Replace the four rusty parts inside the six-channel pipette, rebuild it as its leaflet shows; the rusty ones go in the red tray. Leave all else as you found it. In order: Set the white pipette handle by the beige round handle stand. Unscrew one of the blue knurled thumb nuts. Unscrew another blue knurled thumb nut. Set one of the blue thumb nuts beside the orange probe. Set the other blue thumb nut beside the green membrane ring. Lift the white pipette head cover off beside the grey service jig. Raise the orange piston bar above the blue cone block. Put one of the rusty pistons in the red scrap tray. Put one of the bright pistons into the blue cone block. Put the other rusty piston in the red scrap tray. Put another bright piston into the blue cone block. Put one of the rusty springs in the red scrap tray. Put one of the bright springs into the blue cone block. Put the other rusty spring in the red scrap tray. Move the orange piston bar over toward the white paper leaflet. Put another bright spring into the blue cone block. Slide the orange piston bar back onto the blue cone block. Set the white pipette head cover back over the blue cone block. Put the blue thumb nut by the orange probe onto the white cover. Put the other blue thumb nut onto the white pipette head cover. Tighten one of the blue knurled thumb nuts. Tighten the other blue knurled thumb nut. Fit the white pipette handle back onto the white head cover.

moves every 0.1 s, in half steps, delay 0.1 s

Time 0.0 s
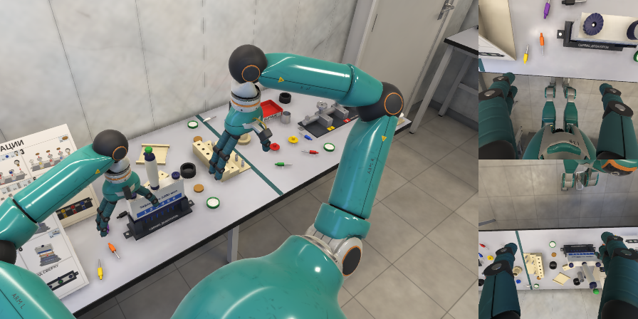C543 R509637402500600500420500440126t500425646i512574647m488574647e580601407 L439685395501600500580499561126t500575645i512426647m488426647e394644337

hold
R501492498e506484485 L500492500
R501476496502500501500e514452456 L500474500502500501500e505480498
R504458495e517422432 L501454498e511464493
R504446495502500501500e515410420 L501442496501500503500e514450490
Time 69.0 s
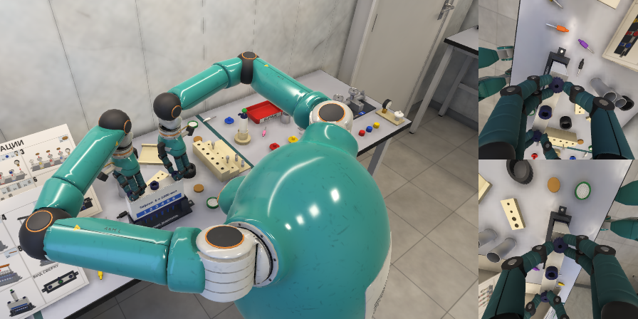C543 R461689439500600500591500458013t500485645i512516646m488516646e513629493 L433689420500600500409500542013t500515645i512483646m488486646e421637346

R502500499502386499500e497500499 L499500498501386502500
R502500499502386499500 L501500497501386502500
R502500499500394500500 L501500497500394500500
R502500499500434500500 L502500499500434500500
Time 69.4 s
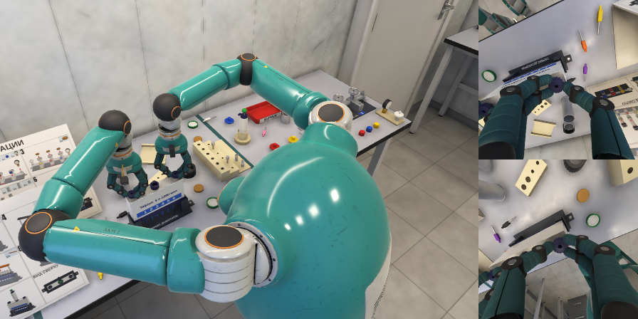C543 R461689439500600500589500545013t500485645i512515646m488515646e513630493 L433689419500600500411500455013t500515645i512483646m488486646e421638346

R501500502500476500500
L500500500500496500500t500487495i500512496m500510497
Lt500489496i500510497m500508497
hold
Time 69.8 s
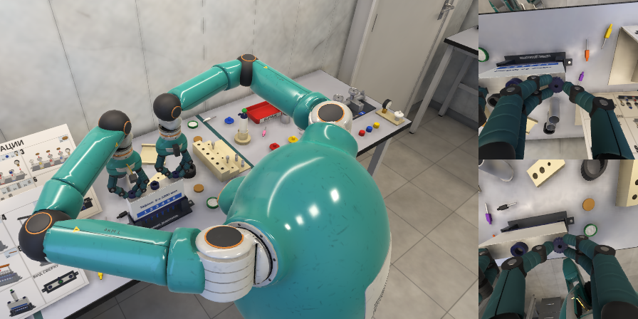C543 R461689439500600500587500549013t500485645i512515646m488515646e513631493 L433689419500600500413500451014t500515646i512483647m488485646e421638346

R500498500
R500496500 L500496500
R500492500 L500492500
R500492500 L500492500
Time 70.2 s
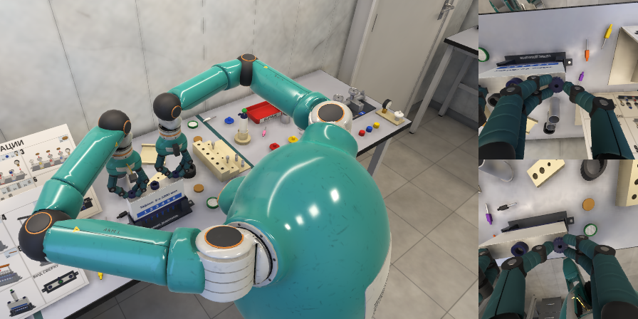C543 R461688439500600500587500549013t500485645i512515646m488515646e513630493 L433688419500600500413500451014t500515646i512483647m488485646e421637346

R500492500 L500494500
L500496500
hold
hold
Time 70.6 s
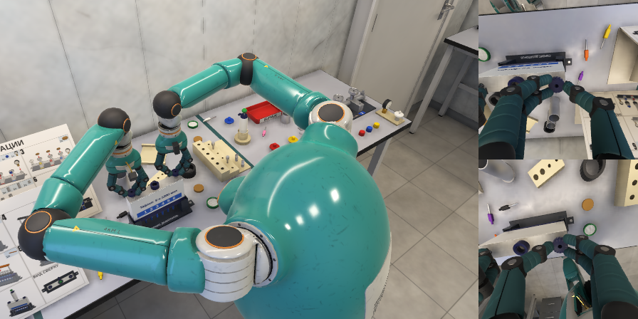C543 R461687439500600500587500549013t500485645i512515646m488515646e513630493 L433687419500600500413500451014t500515646i512483647m488485646e421637346

R505486497 L500486496
R511472495500502500500 L503472487500502500500
R524466490500506500500 L504464473
R541470484500512500500e513474507 L505470457500504500500
